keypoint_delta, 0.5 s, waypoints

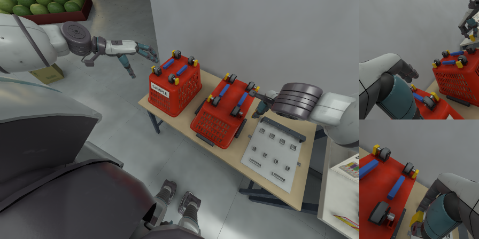R 368 479 307, 1 100 1, 63 -1 78, 9, tips 21 38 153, 23 79 155, 9 56 79. L -178 393 517, 40 91 14, -85 42 -32, 119, tips 21 14 152, 30 -130 154, 6 -130 154. Base. Camera 810, 0 87 49, 100 0 0

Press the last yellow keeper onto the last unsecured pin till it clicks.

R475522515506501510495501496t501513496i502487497m500499501 L500499499501501501501500501i500500500m500500500
